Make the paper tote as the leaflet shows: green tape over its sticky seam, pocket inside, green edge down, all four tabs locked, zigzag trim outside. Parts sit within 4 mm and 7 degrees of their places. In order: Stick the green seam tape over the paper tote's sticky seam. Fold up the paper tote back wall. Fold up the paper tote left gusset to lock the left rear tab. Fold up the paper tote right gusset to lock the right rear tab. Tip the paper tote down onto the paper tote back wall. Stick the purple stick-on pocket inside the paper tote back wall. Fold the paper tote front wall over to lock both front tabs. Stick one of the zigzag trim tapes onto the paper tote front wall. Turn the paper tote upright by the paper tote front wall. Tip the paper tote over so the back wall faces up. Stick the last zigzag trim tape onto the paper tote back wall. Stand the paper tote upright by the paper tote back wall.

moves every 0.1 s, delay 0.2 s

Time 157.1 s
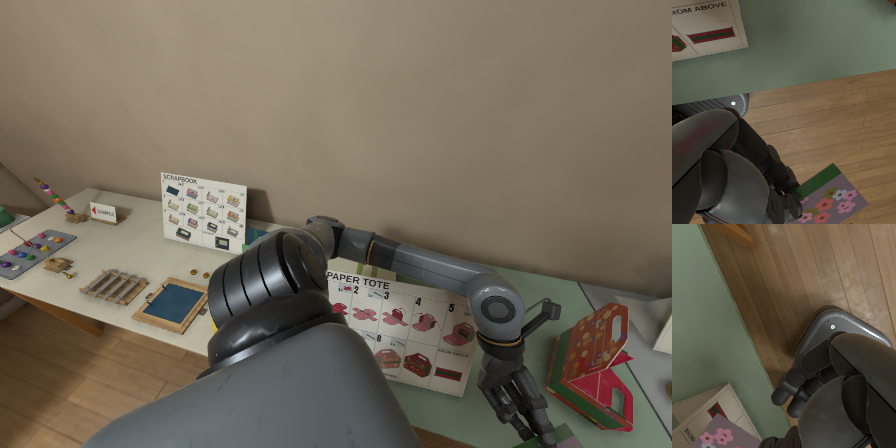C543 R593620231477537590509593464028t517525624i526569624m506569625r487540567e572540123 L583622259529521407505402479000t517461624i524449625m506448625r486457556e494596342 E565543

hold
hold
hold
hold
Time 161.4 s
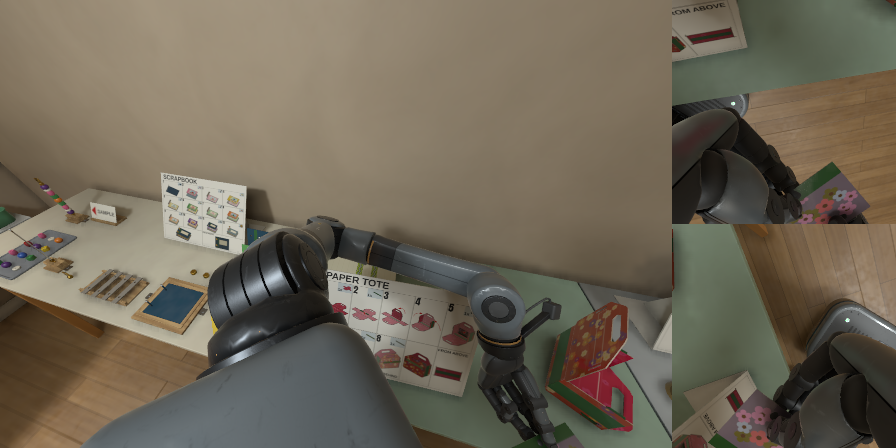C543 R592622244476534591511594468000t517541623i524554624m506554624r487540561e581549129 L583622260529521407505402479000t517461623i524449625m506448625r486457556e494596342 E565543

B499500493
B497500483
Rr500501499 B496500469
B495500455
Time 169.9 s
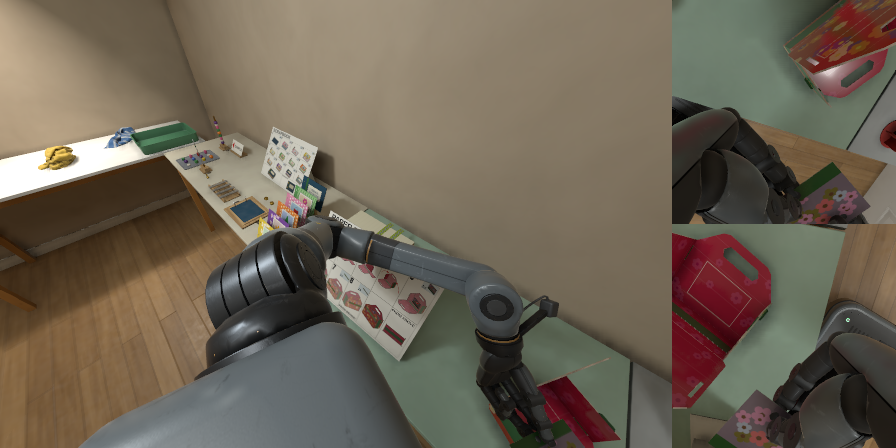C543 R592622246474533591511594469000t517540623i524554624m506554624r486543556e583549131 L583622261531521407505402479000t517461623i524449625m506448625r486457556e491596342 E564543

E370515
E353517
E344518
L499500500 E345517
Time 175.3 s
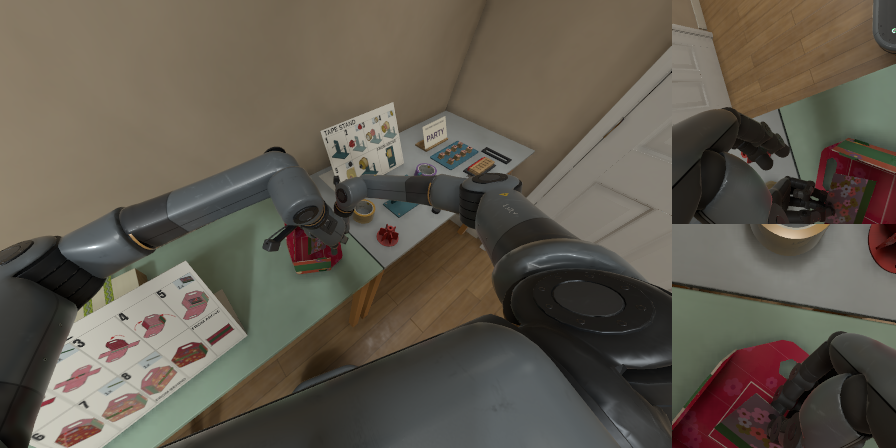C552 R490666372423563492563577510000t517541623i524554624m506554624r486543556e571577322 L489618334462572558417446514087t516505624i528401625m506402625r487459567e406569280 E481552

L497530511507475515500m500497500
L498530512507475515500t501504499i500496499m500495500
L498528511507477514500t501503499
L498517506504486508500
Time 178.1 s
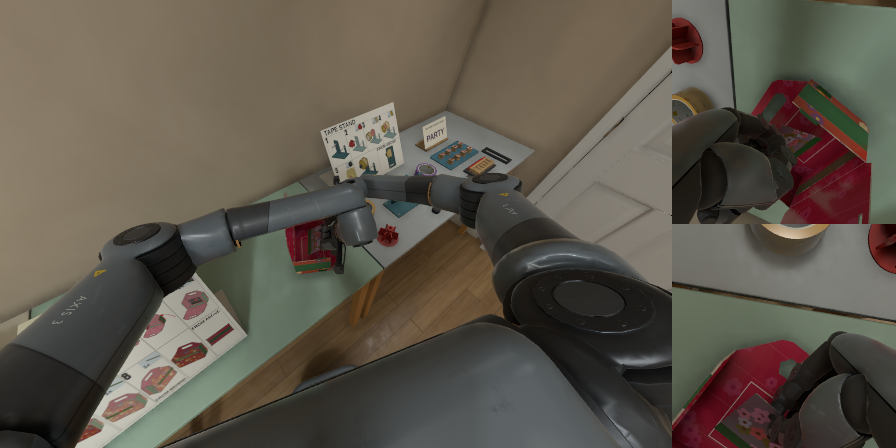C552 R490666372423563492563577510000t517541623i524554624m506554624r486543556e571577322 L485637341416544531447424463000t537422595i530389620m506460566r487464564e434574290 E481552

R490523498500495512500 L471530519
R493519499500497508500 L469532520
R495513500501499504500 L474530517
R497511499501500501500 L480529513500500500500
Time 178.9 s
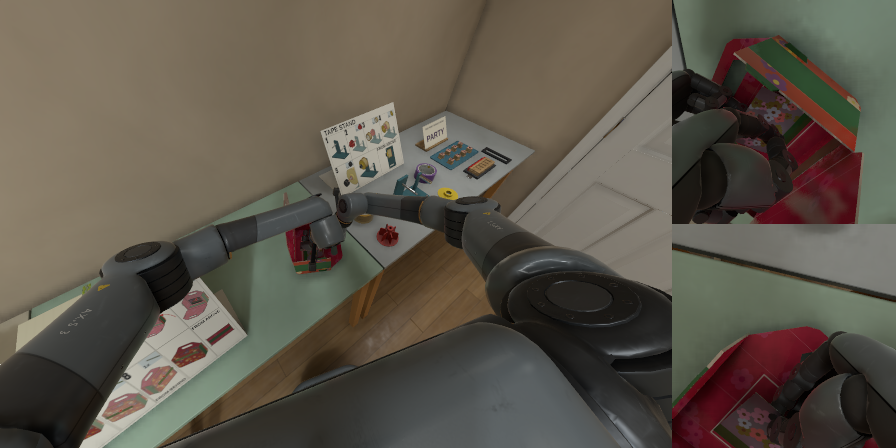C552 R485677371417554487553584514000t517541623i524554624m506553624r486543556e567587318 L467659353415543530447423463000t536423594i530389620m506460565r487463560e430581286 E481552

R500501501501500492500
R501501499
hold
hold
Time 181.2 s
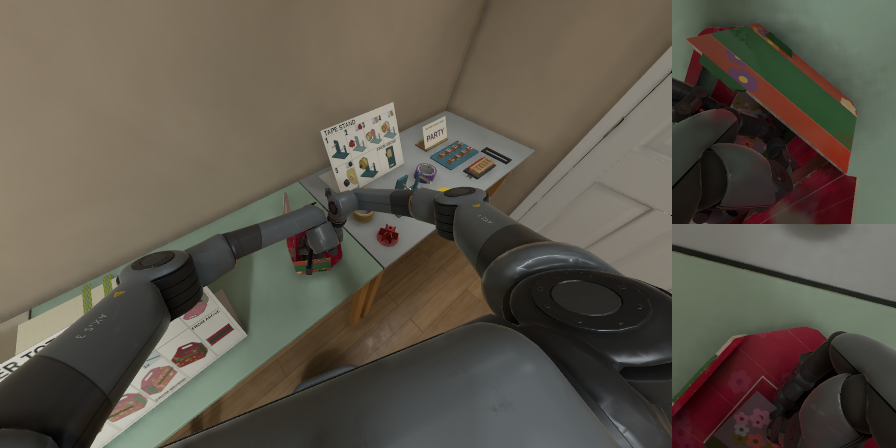C552 R484679371425565488563576515000t517541623i524554624m506554624r486543556e562584321 L465668355415544530447424463000t536423594i530389620m506460565r487463560e433585285 E481552

hold
hold
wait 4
R501500501
hold
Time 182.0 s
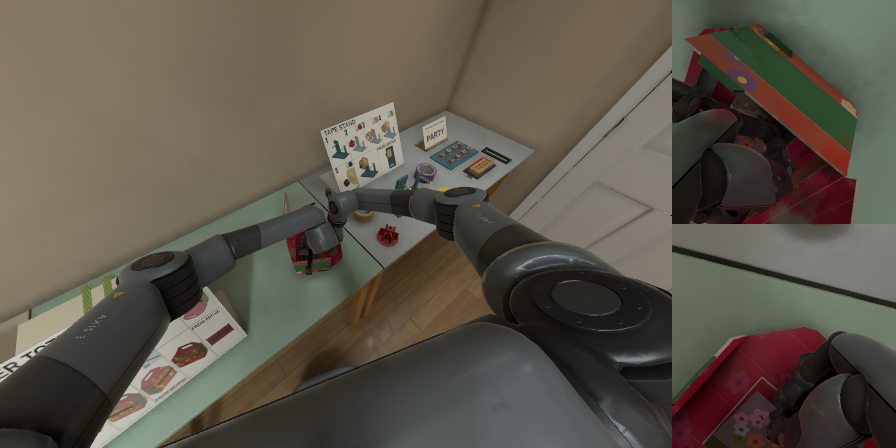C552 R485679371425565488563576515000t517541623i524554624m506554624r486543556e562584321 L465669355416544530447424463000t536423594i529390621m506460565r487463560e433585285 E481552

hold
hold
L500502500
L500504500
L500506500
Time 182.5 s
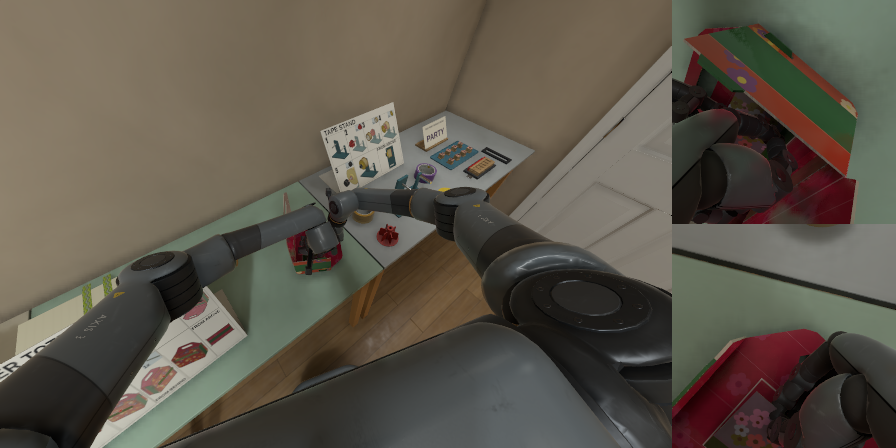C552 R485679371425565488563576515000t517541623i524554624m506554624r486543556e562584321 L465669355416544530447424463000t536423594i530390621m506460565r487463560e433585285 E481552

L500506499
L499505499
L499505500
L499505500
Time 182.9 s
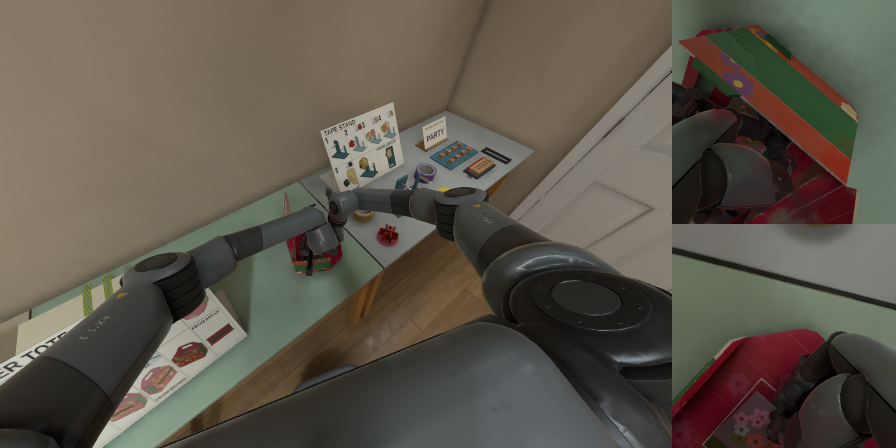C552 R485679371425565488563576515000t517541623i524554624m506554624r486543556e562584321 L465670355416544530447424462000t536423594i529396622m506460565r487463560e434586285 E481552

L500505499
L499505499i501489496
L499505499i501487496
Li501486495
Li502484494
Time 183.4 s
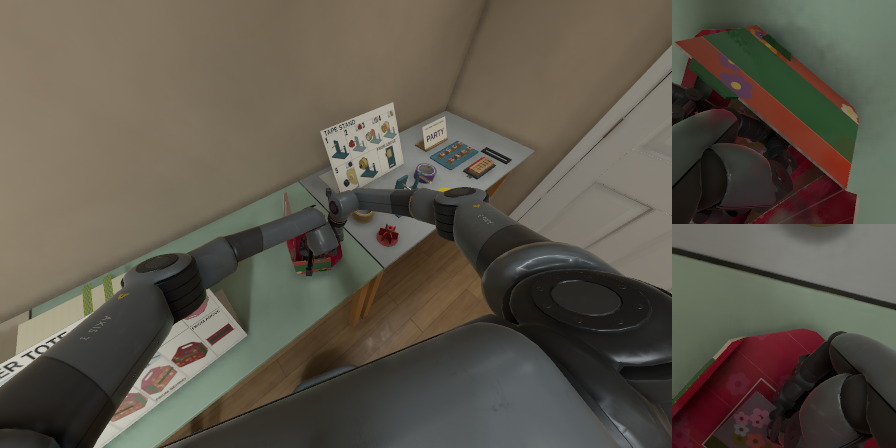C552 R485679371425565488563576516000t517541623i524554624m506554624r486543556e562584321 L465671355416545530446425462000t536423594i529399624m506460565r487463560e434586285 E481552

Li502482493
Li502482493
L499506499i502481492
L499507500i502480491
Li502479491
L499507499i502477490
Li502478491
hold
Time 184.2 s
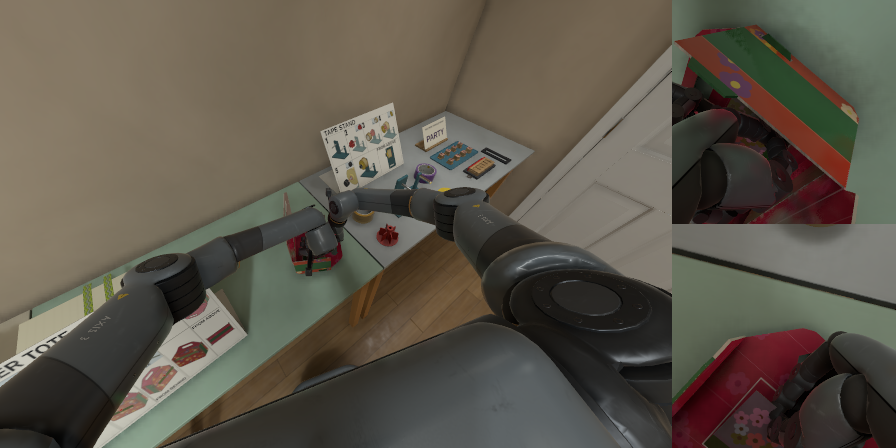C552 R485679372425565488563576516000t517541623i524555624m506554624r486543556e562584322 L465671356416545530446425462000t536423594i529398623m506460565r487463560e434586285 E481552

Li502477490
hold
R499500500t500503499i500496499m500498499 Li503476489
Rt500501500i500499500m500499500 Li503475488
R499499500t500499500i500501500m500501500 Li503474488
R498499500t500498500i500501500m500502500 Li503473487
Rt500499500i500499499m500499499 Li503472486
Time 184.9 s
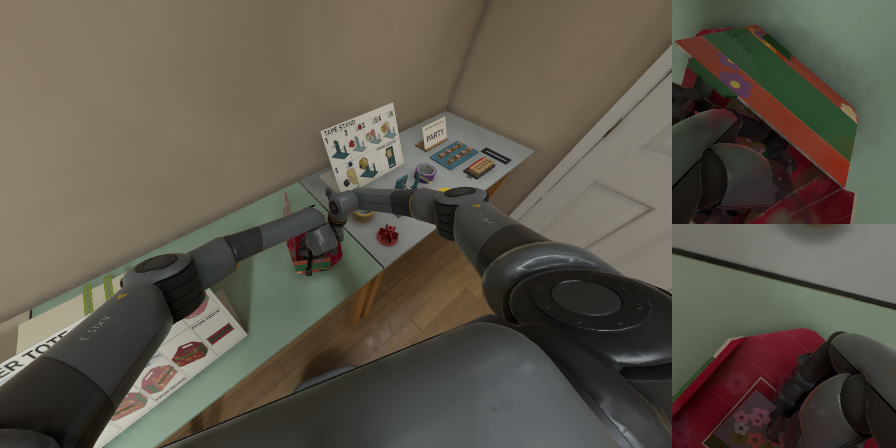C552 R485679372425565488563576516000t517541623i524556625m506555625r486543556e562584322 L465671355416545531446425462000t536423594i529398623m506460565r487463560e434586285 E481552

R498500501t500499500i500500499m500500499 L500508500499501501500i503471484
Rt500494500i500505499m500505499r500499502 Li503470483
Rt500493500i501506500m500507500r500499505 Li503469482
Ri501506500m500506500r500499505 Li504469481
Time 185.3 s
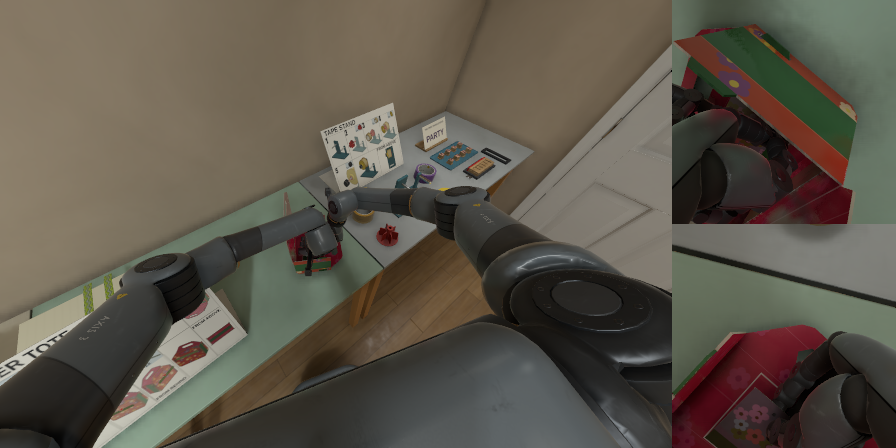C552 R484678371425565488563576516001t517539623i524557624m506556624r486543556e562584323 L464670356416545531446425462000t536423594i529397624m506460565r487463560e434586285 E481552

R499502503t500497501m500504501r500499505
Rr500499505 Li503470482
R498502503m500501500r500499504 Li503471483
R498502503t500499500i500499500r500499503 Li503472483
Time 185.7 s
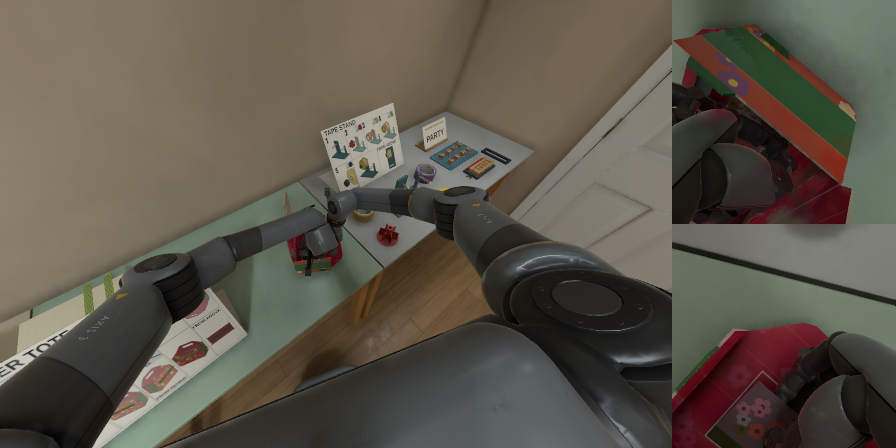C552 R484678371425565488563576516015t517533623i525564624m506563624r487541563e561584323 L464670356416544531446425462000t536423594i529396624m506460565r487463560e434586286 E481552

Ri500498500m500500501 Li503473484
Rm500499501 Li503473484
Ri500498500 Li503474485
Ri500497500 Li503475485
R498502502m500499499 Li503475485
R497503503i500497500 Li503476486
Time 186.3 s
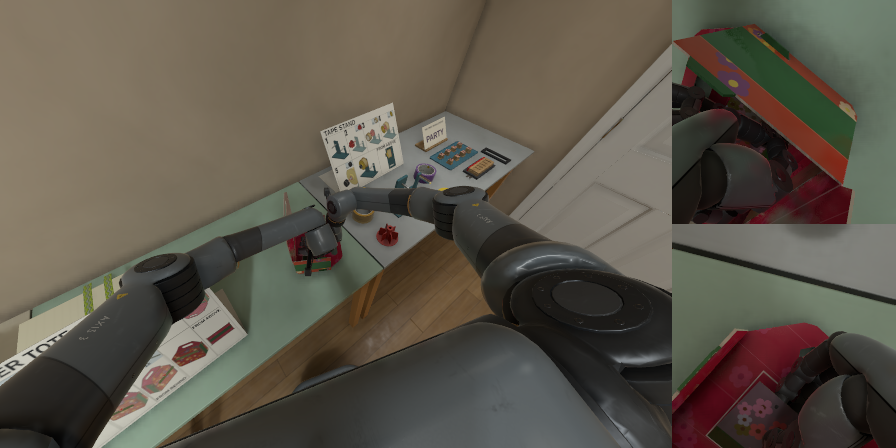C552 R483678371425565488563576516015t517531624i525564625m506563625r487540566e561584323 L464670356416544531446425462000t536423594i529397624m506460565r487463560e434586285 E481552

R496504503 L500508500i503477486
R496504503 Li503478486
R497503503 Li502479487
Ri500499499 Li502480489
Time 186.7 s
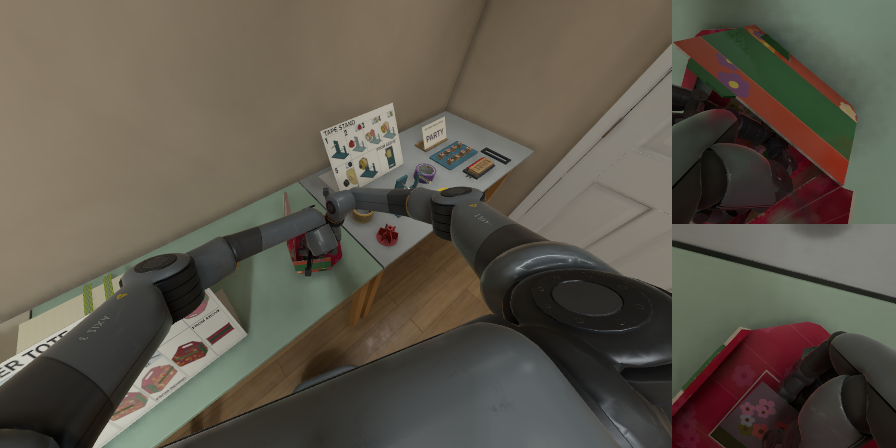C552 R482678372425565488563576516013t517531624i525562625m506561624r487540566e560584322 L464671356416544531446425462000t536423594i529397623m506460565r487463560e434586285 E481552

Rm500502501 Li502478490
L501507499i503477490
Li502478491
Rm500502502 Li503476490
L502508499i503477491
Rm500503502 L502509499i503475490
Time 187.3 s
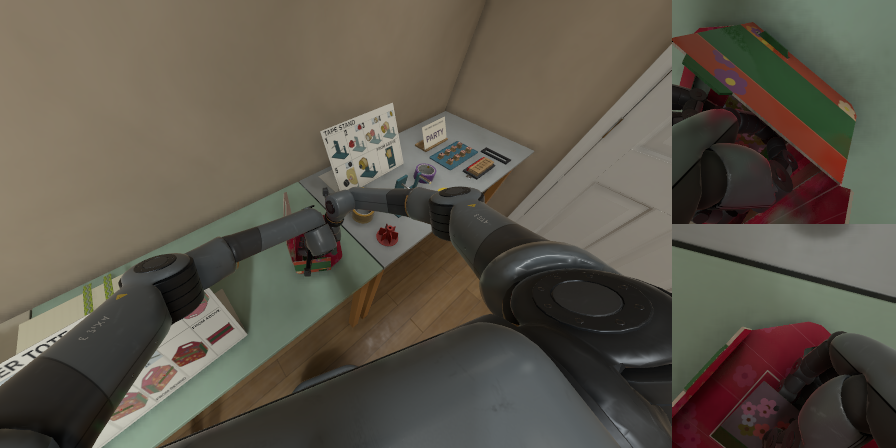C552 R482678372425565488563576515013t517532624i525562624m506561624r487540566e559584323 L464671356416544531446425462000t536423594i529396619m506460565r487463560e433586285 E481552

Li503477491
Ri500498500 Li503475490
Rm500502500
L501509500i503475490
Li503475489
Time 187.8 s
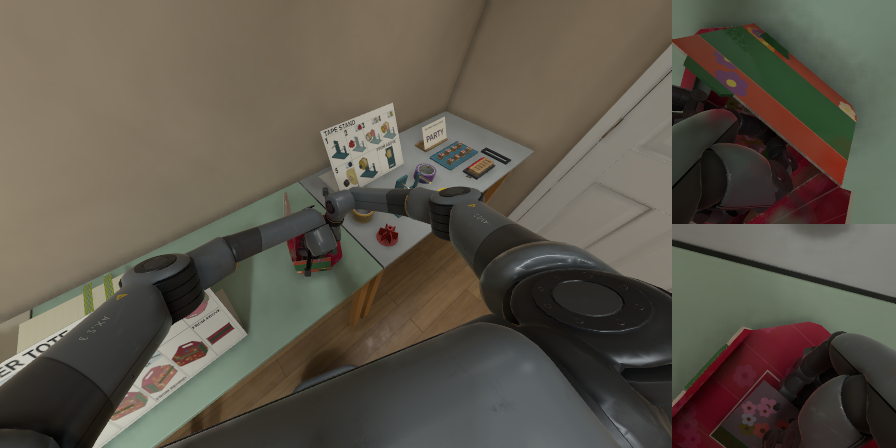C552 R482678372425565488563576516014t517532624i525563625m506561625r487540566e559584323 L464671356416545531446425462000t536423594i529396621m506460565r487463560e434587285 E481552

Ri500497499 Li503474488
Rm500503501 Li503473487
Li503470484
Li504468483
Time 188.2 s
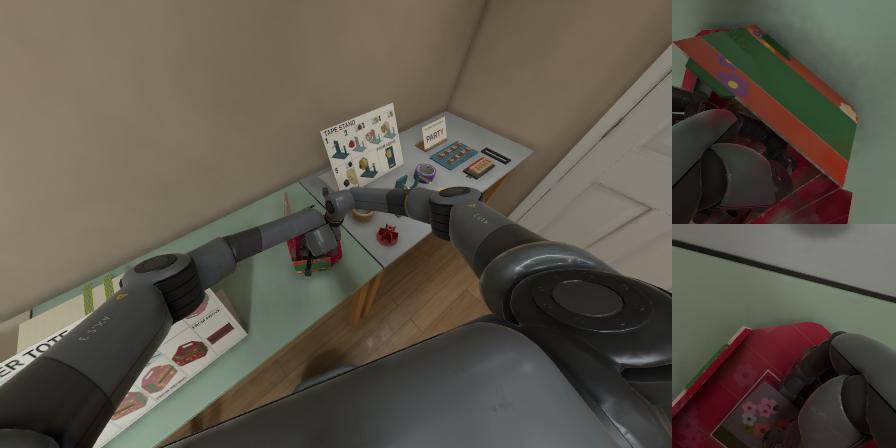C552 R482678372425565488563576516013t517532624i525562625m506561624r487540566e559584323 L464671356416545531446425462000t536423594i529397623m506460565r487463560e434587285 E481552

Li504466480
R502504503 Li504465479
R506503504 Li504467481
R508503504i500499500 Li504467480
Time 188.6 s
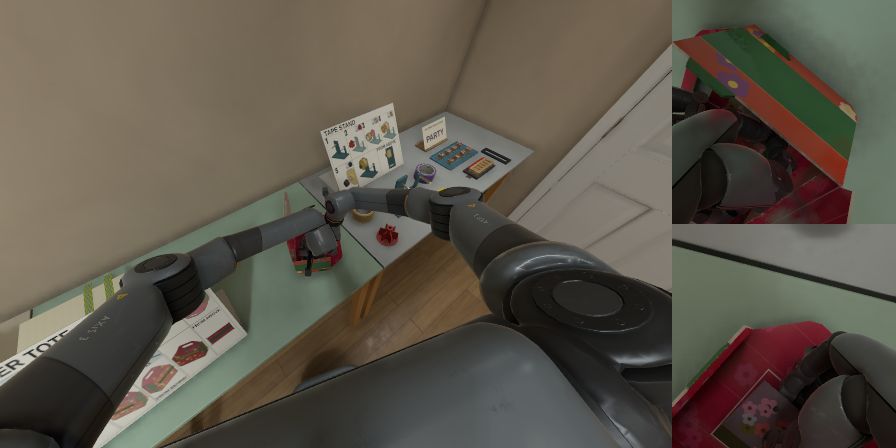C552 R482678372425565488563576516013t517532624i525561624m506562625r487540566e559584323 L464671356416545532446425462000t536423594i529397623m506460565r487463560e434586286 E481552

Li504466479
hold
Li504468482
hold
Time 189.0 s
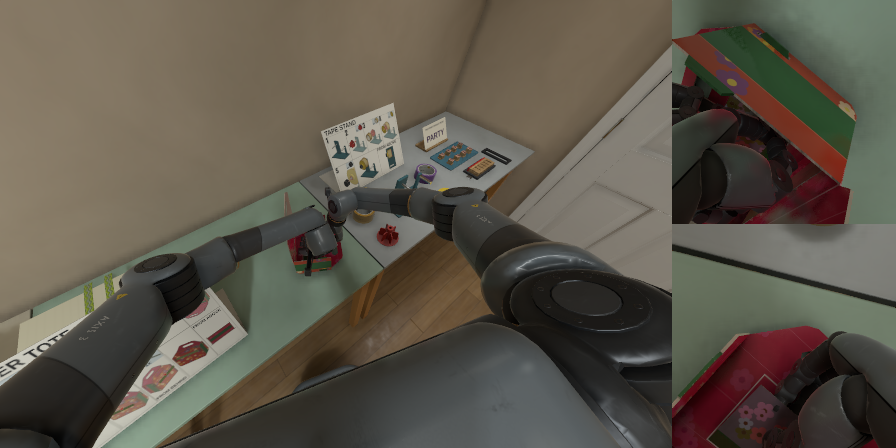C552 R484678372425565488563576516013t517532624i525562625m506561625r487540566e561584323 L464670356416545532446425462000t536423594i529395622m506460565r487463560e434586286 E481552

R503503503 Li504468481
R505503503m500503500 Li504467480
R507502504i500499499
R509502504 Li504466479
R507502504m500504501
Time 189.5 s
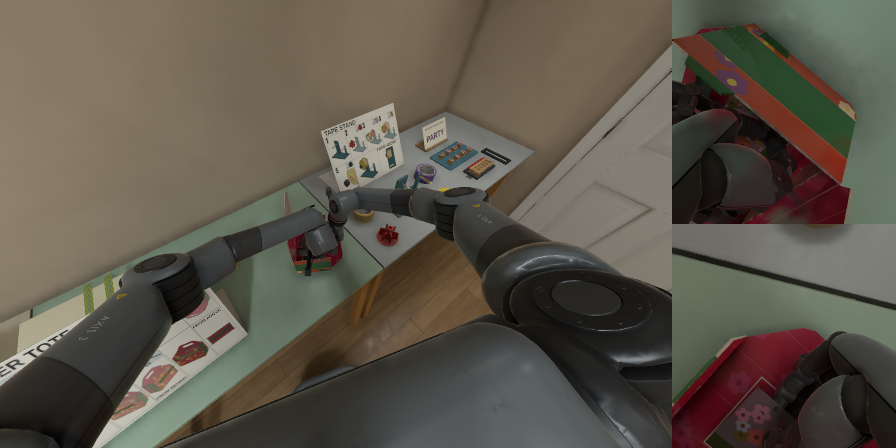C552 R485678372425565488563576516013t517532624i525561625m506561624r487540566e562584323 L465671356416545532446425462000t536423594i529395622m506460565r487463560e434586286 E481552

Li504466479
R502502503
Ri500499500m500503502
hold
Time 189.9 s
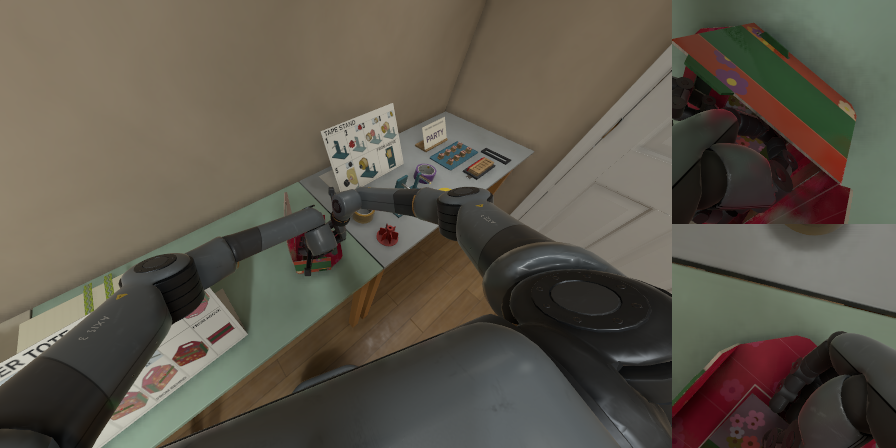C552 R487678373425565488563576516014t517532624i525562624m506562624r487540566e563584322 L464671356416544531446425462000t536423594i529395621m506460565r487463560e434586286 E481552

R502502503
R506502503i500500501
R511496504i500500501
R513487505i500501500m500501500
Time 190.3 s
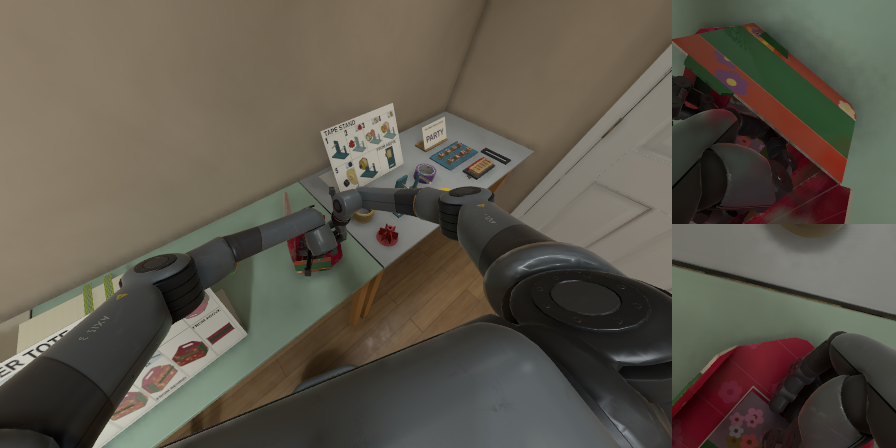C552 R488678373425565488563576516014t517532624i525561624m506563625r487540566e564584322 L464671356416544532446425462000t536423594i529394621m506460565r487463560e434586286 E481552

R514479508t500496500i500505499m500503499e516482504
R517474514m500502499
R514479514 Li504467481
R507490508
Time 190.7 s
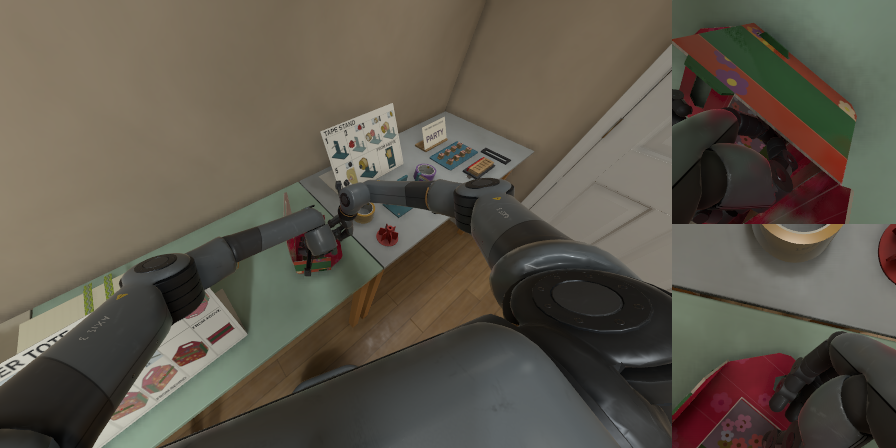C552 R494671375425565488563576516018t517530624i525564624m506565625r487540566e570579323 L464671356416544531446425462000t536423594i529394621m506460565r487463560e434587286 E481552

hold
Li504468480
Li504469481
hold
Li504469481
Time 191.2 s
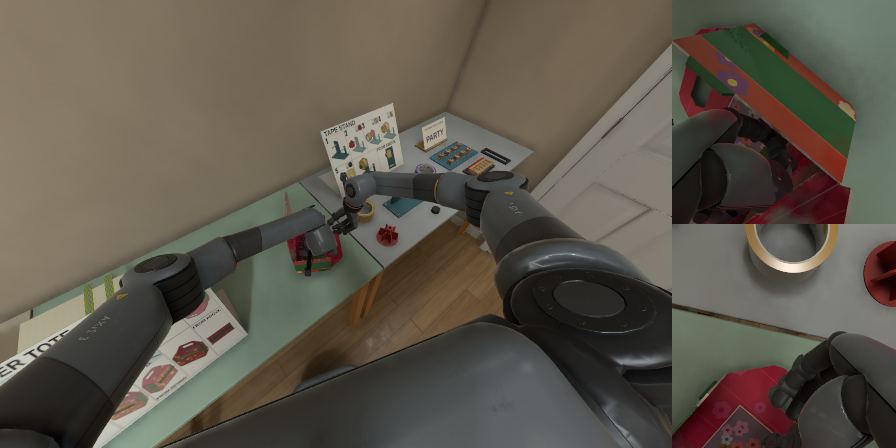C552 R497666377425565488563576516022t517528624i525567624m506566625r487540566e573575324 L464671356416545532446425462000t536423594i529394623m506460565r487463560e434586286 E481552

R500504505
R500505506
R500505505 Li504469481
Li503470482
hold
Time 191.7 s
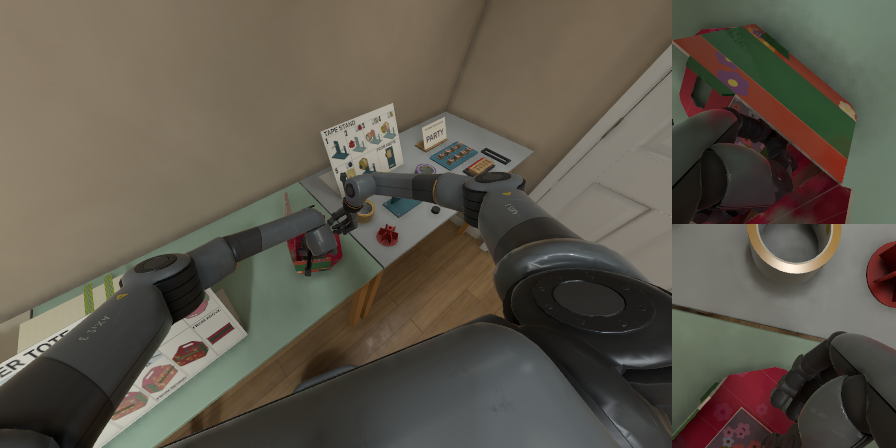C552 R497667378425565488563576516022t517528624i525567624m506566625r487540566e573576324 L464671356416545532446425462000t536423594i529395623m506460565r487463560e434586286 E481552

hold
L500505500
L500499500i504469482
L502496500i504469481
L505495501
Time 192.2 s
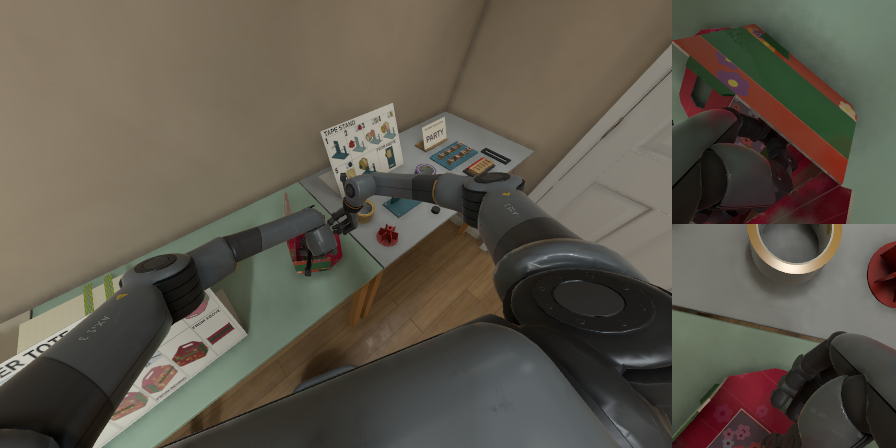C552 R497667378425565488563576516022t517528624i525567624m506566625r487540566e572576323 L464670356416545531446425462000t536423594i529393622m506460565r487463560e433586285 E481552

L512499504
L518504508i502485487
L514512506i501492493
L507518503i501494495
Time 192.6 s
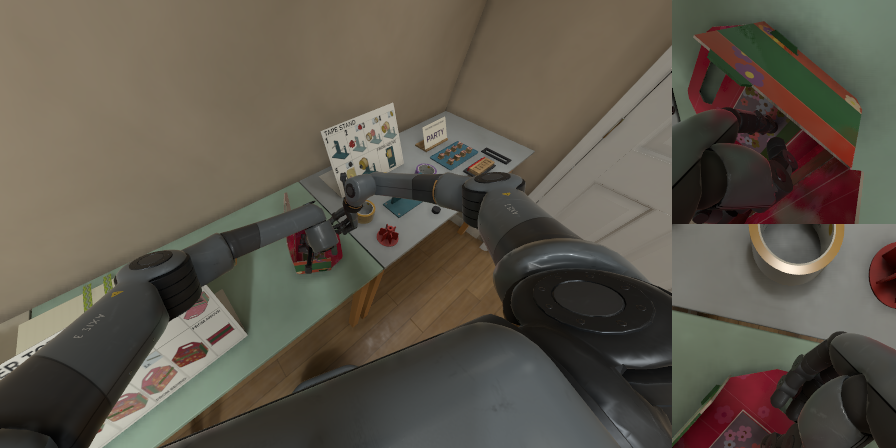C552 R497667377425565488563576516022t517528624i525567624m506566625r487540566e573576323 L466667356416545531446425462000t536423594i531374612m506460565r487463560e434585286 E481552

L500518501i501493494e513503500
Li501489492
Li501490492
R498503504 Li501491493
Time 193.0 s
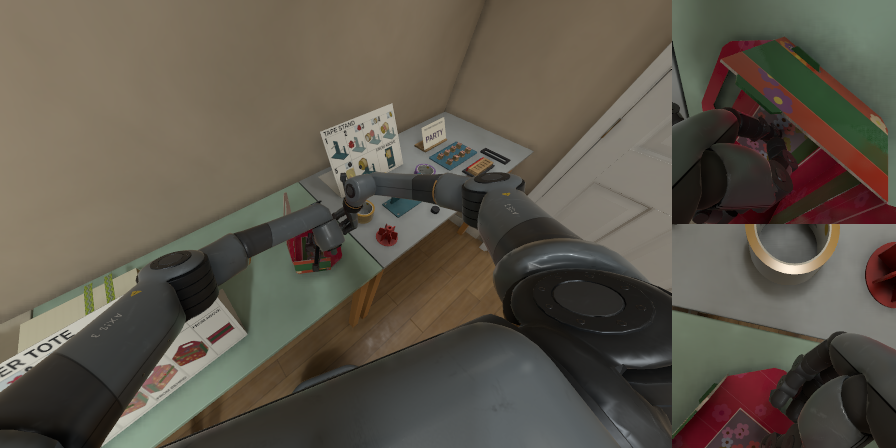C552 R497667378425565488563576516022t517528624i525567624m506566625r487540566e572576324 L470669359417546532444426462000t536423594i530383619m506460565r487463560e439586288 E481552

L492511501i502487490
L492508500i502486489
L491506501
L493505501i501488491
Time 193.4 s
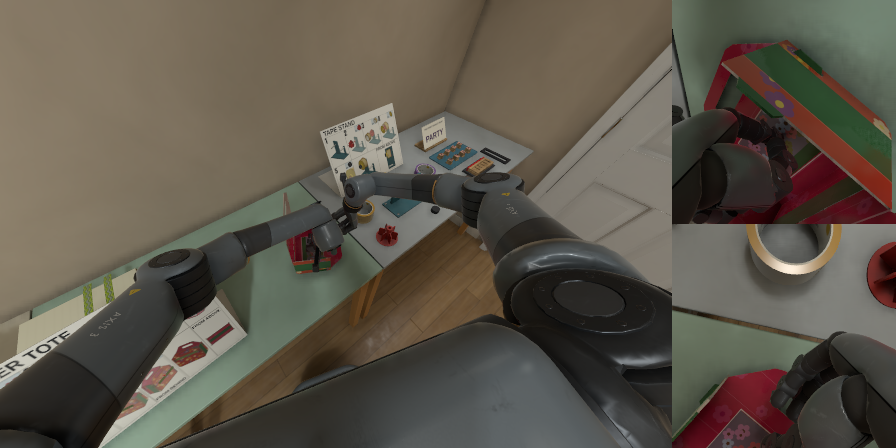C552 R497667378425565488563576516022t517528624i525567624m506566625r487540566e572576323 L471670359418548532443427462000t536423594i530386620m506460565r487463560e438585287 E481552

L494504500i501490494
L495504500i501492496
L496504500499499504500i501494498
R500501501 L497503500i501496499
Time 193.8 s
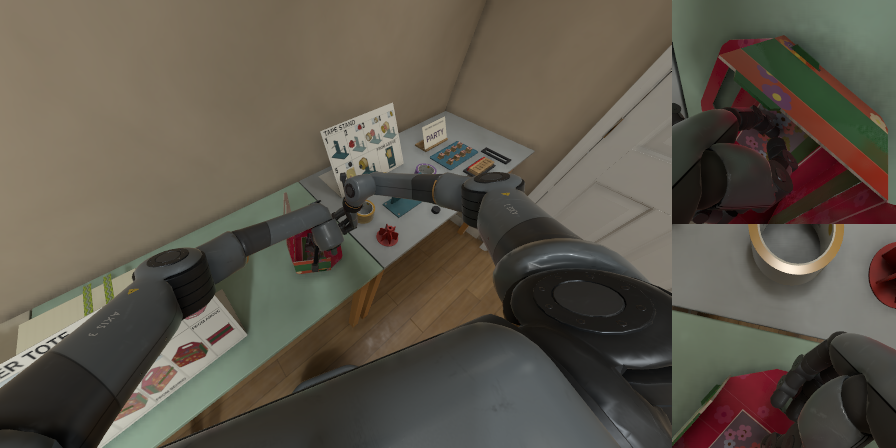C552 R497667377425565488563576516022t517528624i525567624m506566625r487540566e572576323 L470669358418547532444426463000t536423594i531381613m506460565r487463560e439585286 E481552

R501501501 Li500497499
hold
Li500498500
Li500499501
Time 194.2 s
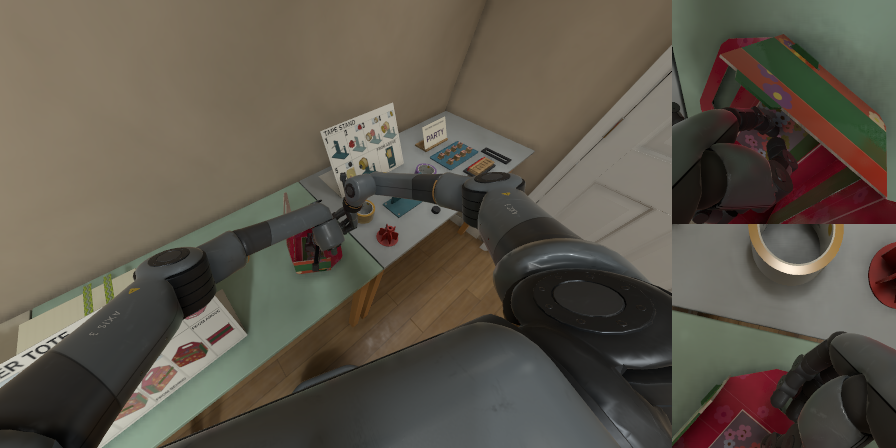C552 R497667377425565488563576516022t517528624i525567624m506566625r487540566e572576323 L470669358417546531445426463000t536423594i531380614m506460565r487463560e439585287 E481552

Li500500501
L496503500i500501501
L496497500
L497490500i500501501
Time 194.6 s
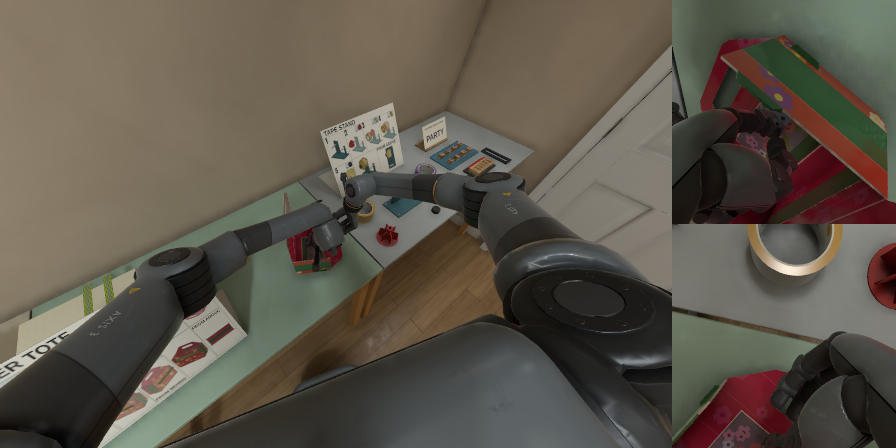C552 R497667377425565488563576516022t517528624i525567624m506566625r487540566e572576323 L470669358417546531445425463000t536423594i530381616m506460565r487463560e439585287 E481552

L500484500i499505503
L500480496i499507504
L500471485500499502500i499507503
L501463474499499503500
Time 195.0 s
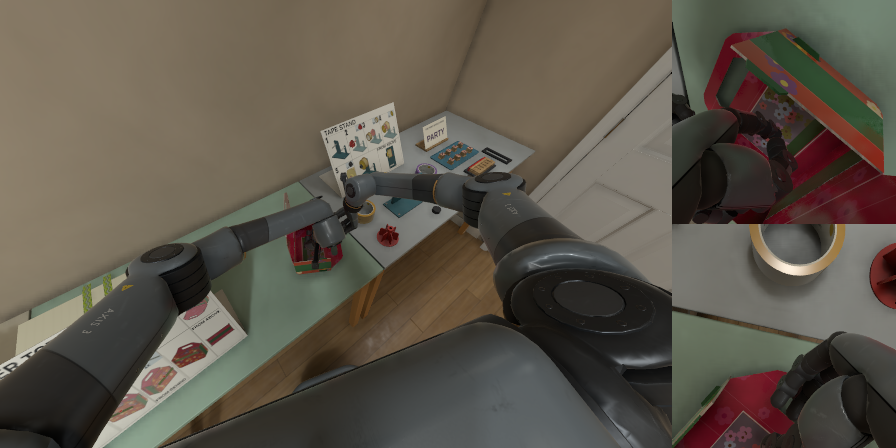C552 R497667377425565488563576516022t517528624i525567624m506566625r487540566e573576322 L470664357416545531446424463000t536423594i530384618m506460565r487463560e438583287 E481552

L512461471i500502501
L524464471
L528466472499500501500
R501497500t500499500 L524468475498503500500
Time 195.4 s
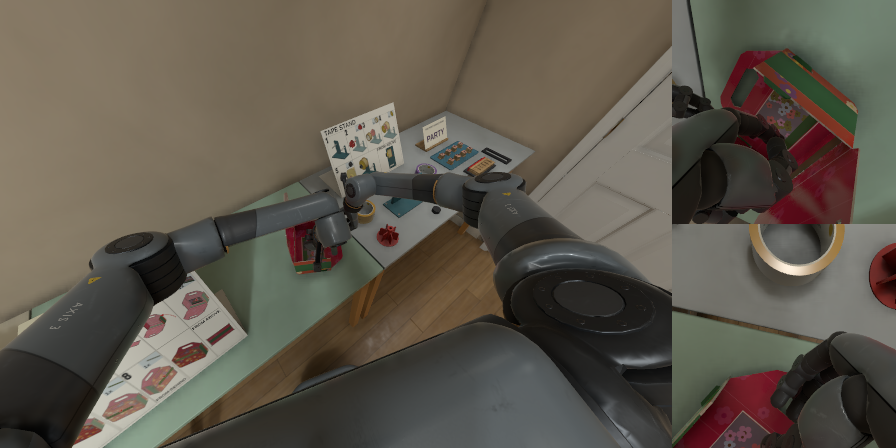C552 R498667377425565488563576516022t517528624i525567624m506566625r487540566e573576322 L473648347415543530448423463000t536423594i530390620m506460565r487463560e430577288 E481552

R501480501503503498500 L509472482493511498500
R500461502506505496500m500501500 L491478487487520495500
R499452501506505495500 L480479490484524494500
R498451501506505495500t500499500i500501500 L476478490484524494500
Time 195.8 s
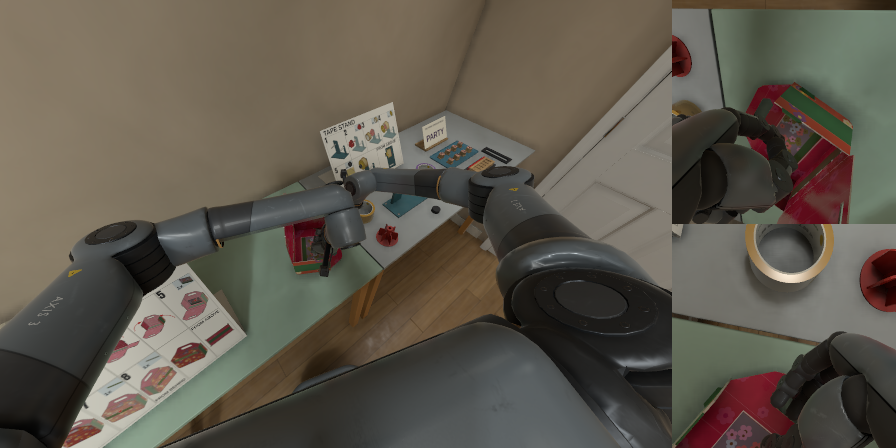C552 R497661377425566492565575516023t517527624i525567624m506566625r487540566e573573322 L480635337420547537442422476000t536423594i530390621m506460565r487463560e426572289 E481552

R499451501506506495500 L477477491484524493500
R500452501506506495500m500501500 L478477491484525493500
R498453500507506494500 L478477492484525494500
R494453498508506494500t500499500i500501500m500501500 L476478492484525494500
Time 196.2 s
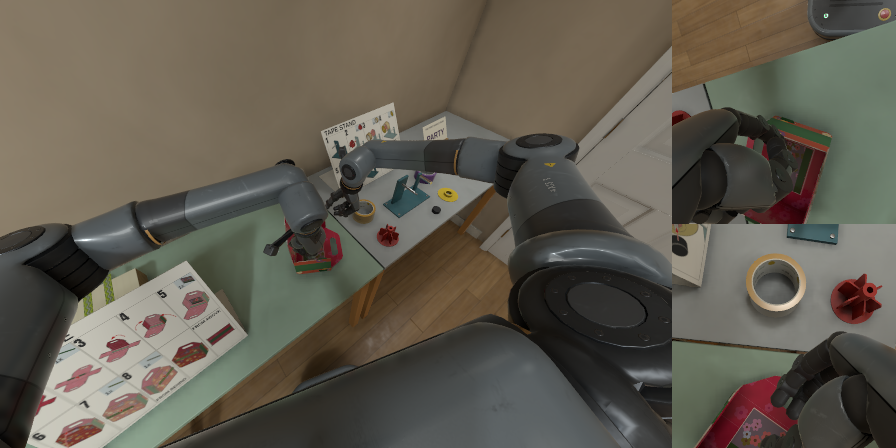C552 R498640379431572506571568517024t517526624i525567624m506567625r487540566e580559324 L472626334443565550433428518000t536423594i530390621m506460565r487463560e409566283 E481552

R485456494507506492500 L474479491484525493500
R477460491506505489500t500498500i500502500m500501500 L473479491485525494500
R467470486503502486500 L472481490490526497500
R459482481501500485500m500501500 L472482488496527499500
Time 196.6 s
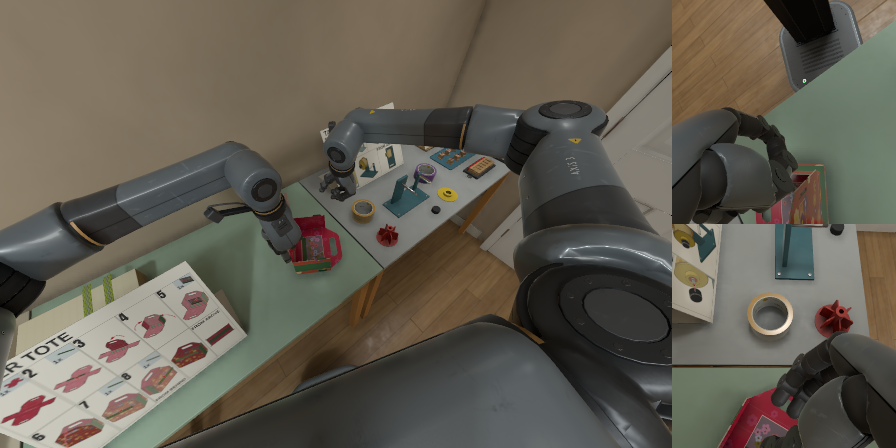C552 R494620377440577520580558517026t516526624i525568624m506568625r487540566e579547325 L462616330470581550442443558000t536423594i530390621m506460565r487463560e396562274 E481552

R455493479500499485500 L472483487501527501500
R455498478500499486500t500499500i500501500m500501500 L471484486504528502500
R456501477500499486500 L471485485505529502500
R460502479500499487500 L471485485506529502500
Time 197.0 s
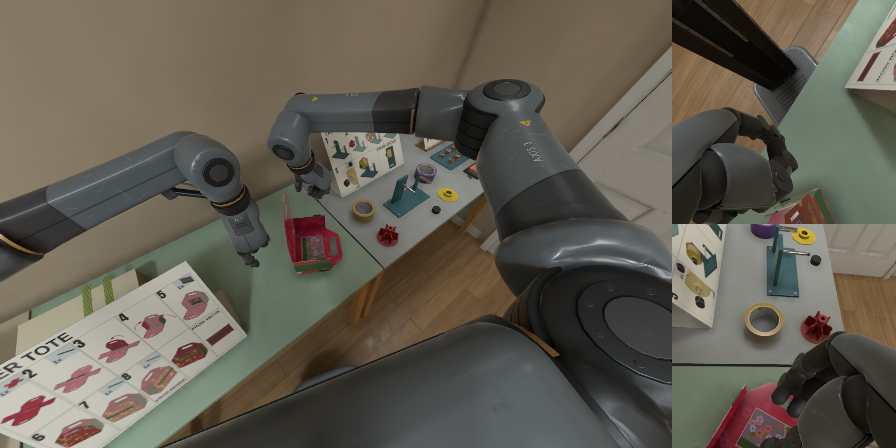C552 R477613369458588522591538518029t516524624i526570624m506569625r487540566e559543330 L451608324492583555471445578000t535423594i530390621m506460565r487463560e387557265 E481552

R475501486 L470485485506529502500
R492500495500500498500 L469485485506529502500
L471485485506529503500
L472485486506529503500
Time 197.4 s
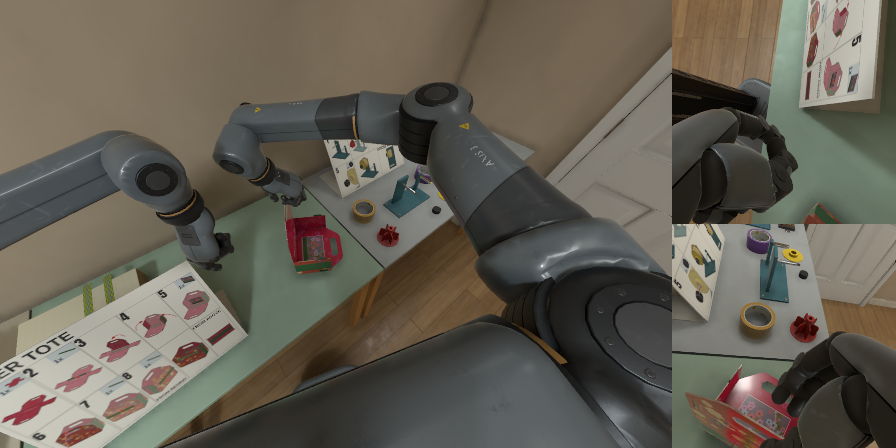C552 R464614362472594521595524518030t516524624i526570624m506570625r487540566e537544330 L438602318517577561508437577000t536423594i530390621m506460565r487463560e379551249 E481552

L470485486506529502500
L471487486506527501500
L482492491504517501500
R499500500 L494497497
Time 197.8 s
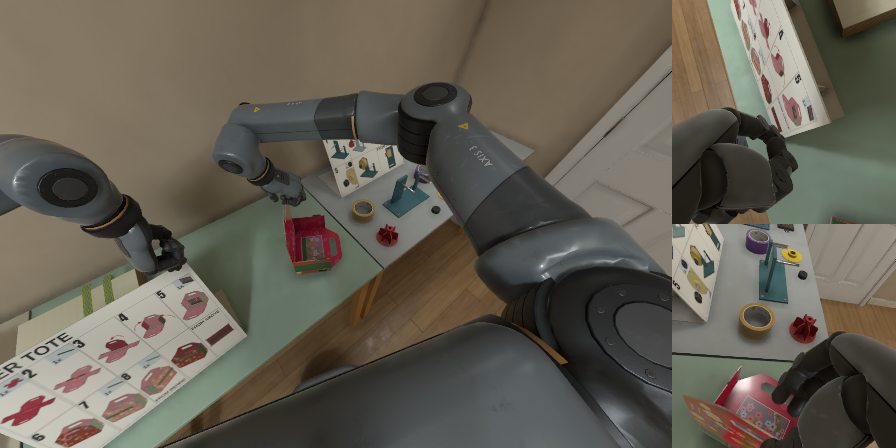C552 R464614362472594521595525518030t516524624i526570624m506570625r487540566e535544330 L425595311539573556541431560000t536423594i530390621m506460565r487463560e374542227 E481552

hold
R502501502
hold
hold
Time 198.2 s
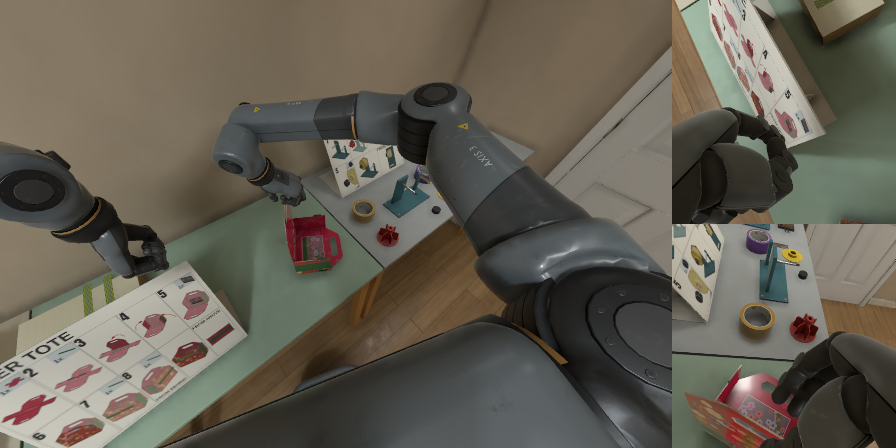C552 R464614362472594521595525518030t516524624i526570624m506570625r487540566e536544330 L422593309545572554548430554000t536423594i530390621m506460565r487463560e375538220 E481552

R499499498 L499500499500501500500
R499498497
R499497497 L500500500
hold
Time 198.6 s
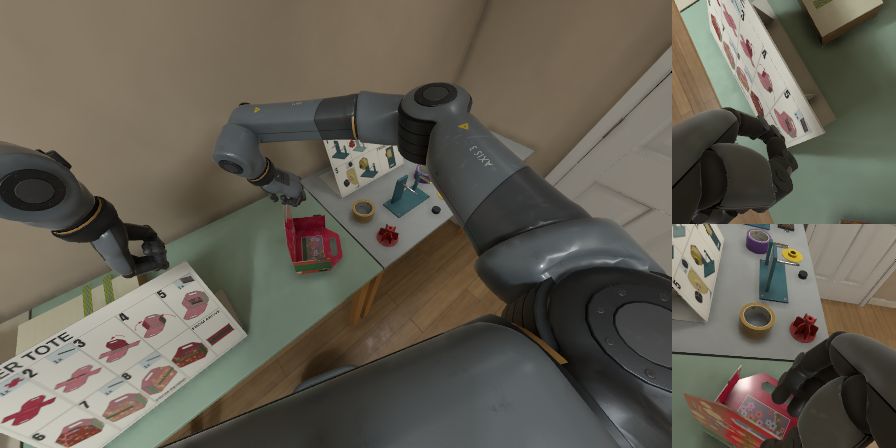C552 R464614362472594521595525518030t516524624i526570624m506570625r487540566e536544330 L422593310545572553548430553000t536423594i530390621m506460565r487463560e375538221 E481552

hold
R501500500
hold
R500502500t500502500i500498500m500498500
R497511502t501504499i500499500m500498499
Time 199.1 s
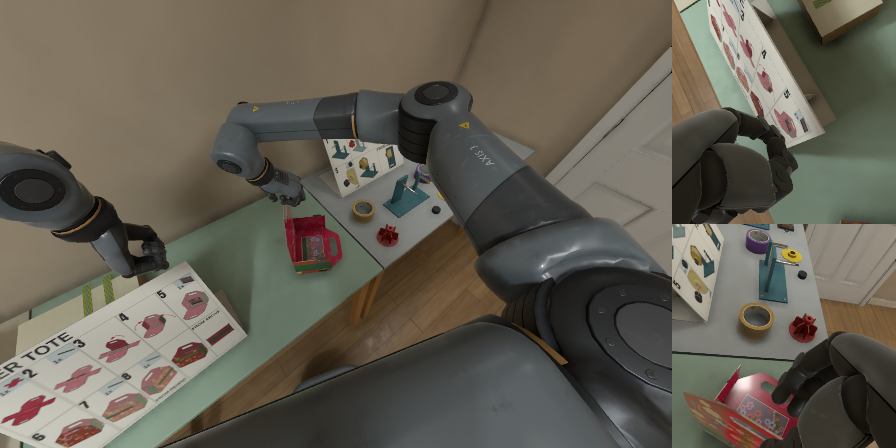C552 R464613361472594521595525518030t516524624i526570624m506570625r487540566e536543330 L422593309545572553548430553000t536423594i530390621m506460565r487463560e374538220 E481552

R495519504t501510498i500496499m500495498r500500498
R493521505t500504500i500496500m500496500r500500501
R494518505501500501500t500501501r500500501
R497510502t500496501i500500501m500501501
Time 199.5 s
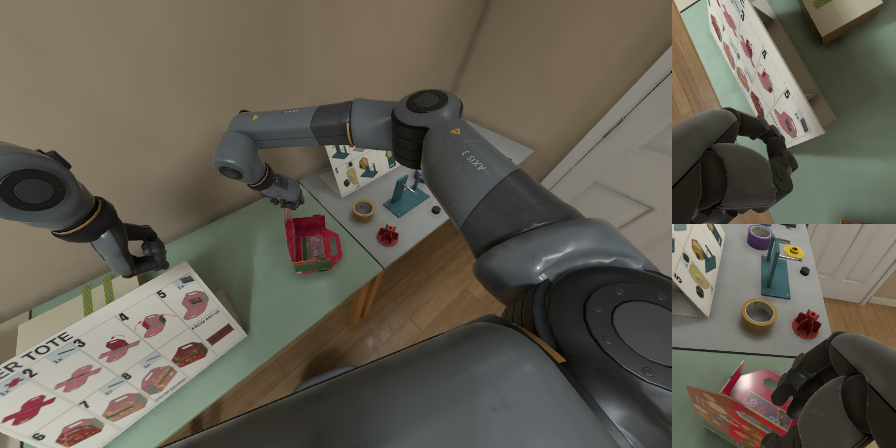C552 R462619362472594521595525518021t517530622i525568624m506566624r487540566e534546330 L422593309545572553548430553000t536423594i530390621m506460565r487463560e374538220 E481552

Rt501507498i500497499m500496498r500500499
Rt500500501i500499500m500499500r500501500
R500500500t500501500i500497500m500497500r500501500
Rt499500501i500498501r500500501
